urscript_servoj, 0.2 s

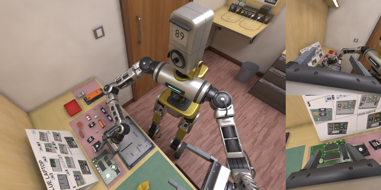R joints 51 36 -75 100 7 -76 -98, 561 -174 96, 76 -17 -62, -22 -98 1, 81. L joints 63 40 -8 85 -54 89 -38, 453 205 530, 5 -100 -7, -100 -4 -3, 110. Torso joints 457. Base. Camera 596 182 1020, -46 -38 -80, -61 79 -3
servoj([0.8974, 0.6271, -1.3170, 1.7517, 0.1270, -1.3178, -1.7031]) # right
rq_move(67) # right
servoj([1.0919, 0.7033, -0.1330, 1.4897, -0.9369, 1.5528, -0.6570]) # left
rq_move(0) # left
set_torso([0.457])
set_base([0.000, 0.000, 0.0000])

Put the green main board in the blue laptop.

servoj([0.8968, 0.5401, -1.3257, 1.5708, 0.0938, -1.2115, -1.6932]) # right
servoj([1.0913, 0.7034, -0.1324, 1.4903, -0.9361, 1.5526, -0.6569]) # left
set_base([0.000, 0.000, -0.0001])
